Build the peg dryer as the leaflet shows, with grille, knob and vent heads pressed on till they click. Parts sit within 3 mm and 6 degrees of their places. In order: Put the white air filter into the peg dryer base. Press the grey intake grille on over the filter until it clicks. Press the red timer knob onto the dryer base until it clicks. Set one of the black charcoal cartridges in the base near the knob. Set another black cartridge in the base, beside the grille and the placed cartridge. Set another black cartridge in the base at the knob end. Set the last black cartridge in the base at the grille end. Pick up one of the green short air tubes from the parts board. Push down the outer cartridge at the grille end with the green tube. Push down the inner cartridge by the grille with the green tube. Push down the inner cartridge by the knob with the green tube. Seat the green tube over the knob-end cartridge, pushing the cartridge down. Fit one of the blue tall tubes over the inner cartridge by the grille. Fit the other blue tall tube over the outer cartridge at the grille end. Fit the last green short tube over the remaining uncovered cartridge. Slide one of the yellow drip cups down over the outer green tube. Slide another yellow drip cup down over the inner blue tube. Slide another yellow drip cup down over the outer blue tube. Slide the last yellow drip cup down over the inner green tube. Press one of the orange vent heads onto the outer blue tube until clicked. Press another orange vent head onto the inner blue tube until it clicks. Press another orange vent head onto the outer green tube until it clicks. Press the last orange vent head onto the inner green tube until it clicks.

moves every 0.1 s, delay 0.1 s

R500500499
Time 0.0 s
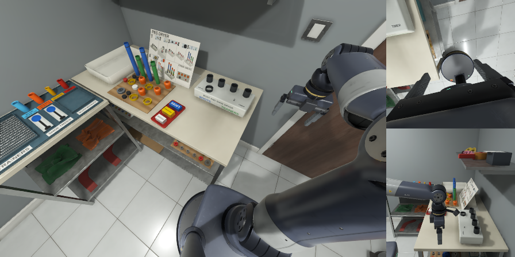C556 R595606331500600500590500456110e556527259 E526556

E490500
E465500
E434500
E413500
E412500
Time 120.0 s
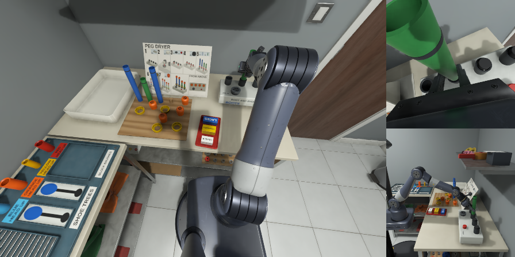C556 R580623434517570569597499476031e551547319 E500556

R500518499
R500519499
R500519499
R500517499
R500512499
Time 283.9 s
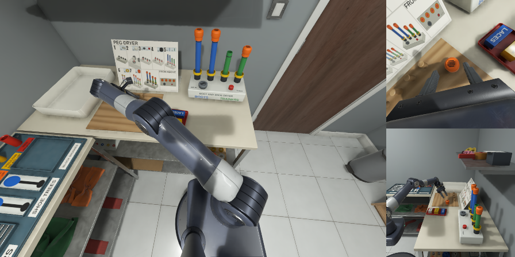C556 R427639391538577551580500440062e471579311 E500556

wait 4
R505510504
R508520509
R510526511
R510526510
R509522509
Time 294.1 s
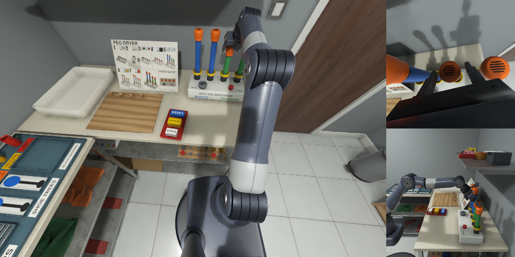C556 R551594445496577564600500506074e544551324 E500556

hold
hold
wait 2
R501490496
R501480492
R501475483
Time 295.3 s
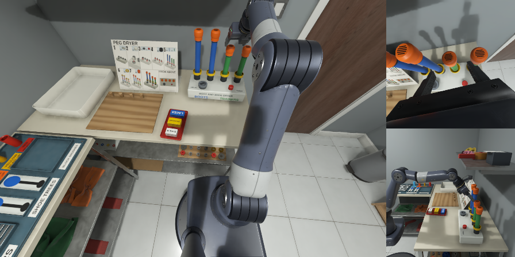C556 R552581430496577564600500506080e544540311 E500556

R502484463
R502488468
R502492477
R502494485
R501497492
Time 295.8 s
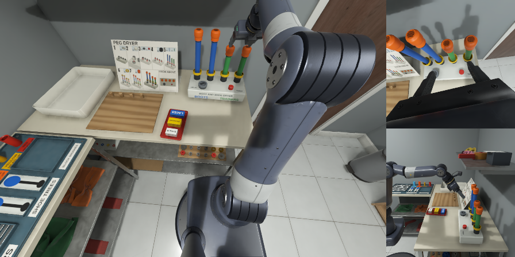C556 R553574414496577564600500506080e542531294 E500556

hold
hold
hold
hold
hold
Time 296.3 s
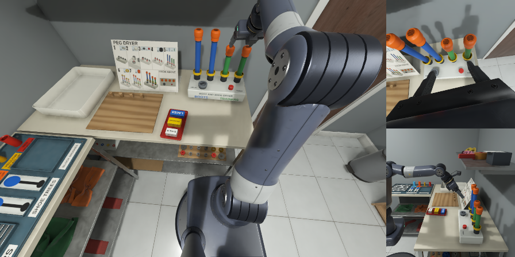C556 R553574413496577564600500506080e542531292 E500556

hold
hold
hold
hold
hold
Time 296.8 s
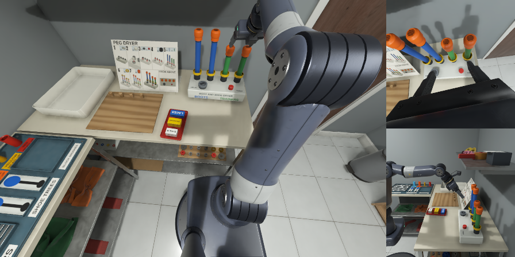C556 R553574413496577564600500506080e542531292 E500556

done
